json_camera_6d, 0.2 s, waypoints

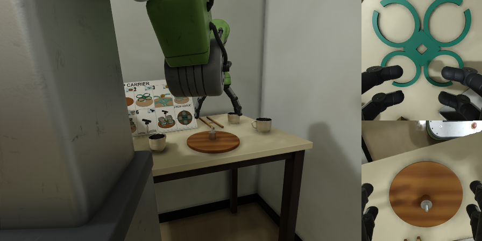R 130 -28 602, 8 96 26, -100 7 6, 126, tips 18 -74 147, 18 74 147, -18 74 147, -18 -74 147. L -464 19 858, 8 97 25, 59 -25 77, 45, tips 18 31 131, 18 -31 131, -18 -31 131, -18 30 131. Base. Camera 1080, -8 -96 -26
{"right": {"position": [0.130, -0.028, 0.602], "rotation": [-0.041, 0.260, -0.965, -0.996, 0.066, 0.060], "gripper": 0.126, "thumb": [0.018, -0.074, 0.147], "index": [0.018, 0.074, 0.147], "middle": [-0.018, 0.074, 0.147], "ring": [-0.018, -0.074, 0.147]}, "left": {"position": [-0.464, 0.019, 0.858], "rotation": [-0.805, -0.081, 0.588, 0.588, -0.245, 0.771], "gripper": 0.045, "thumb": [0.018, 0.031, 0.131], "index": [0.018, -0.031, 0.131], "middle": [-0.018, -0.031, 0.131], "ring": [-0.018, 0.030, 0.131]}, "base": [0.000, 0.000, 0.000]}

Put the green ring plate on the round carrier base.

{"right": {"position": [0.130, -0.028, 0.601], "rotation": [-0.041, 0.261, -0.964, -0.996, 0.065, 0.060], "gripper": 0.126, "thumb": [0.018, -0.074, 0.147], "index": [0.018, 0.074, 0.147], "middle": [-0.018, 0.074, 0.147], "ring": [-0.018, -0.074, 0.147]}, "left": {"position": [-0.463, 0.038, 0.867], "rotation": [-0.826, -0.083, 0.558, 0.559, -0.253, 0.790], "gripper": 0.046, "thumb": [0.018, 0.031, 0.131], "index": [0.018, -0.031, 0.131], "middle": [-0.018, -0.031, 0.131], "ring": [-0.018, 0.031, 0.131]}, "base": [0.000, 0.000, 0.000]}
